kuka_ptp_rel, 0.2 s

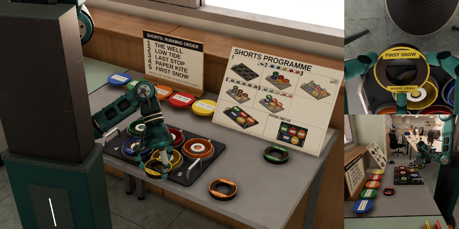R joints 57 -16 134 -42 -107 -113, 127 -202 67, 1 0 -100, 77 64 1, 82, tips 0 -49 152, 43 25 152, -43 25 152. Torso joints 688. Base. Camera -933 -558 954, 82 23 -53, 26 -96 -2

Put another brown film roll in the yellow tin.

PTP_REL {A1 1.38, A2 -0.48, A3 0.61, A4 0.64, A5 0.76, A6 -0.80}
GRIP(67.2)
SET_base({forward 48.5, left 0.0, turn_left 0.00})
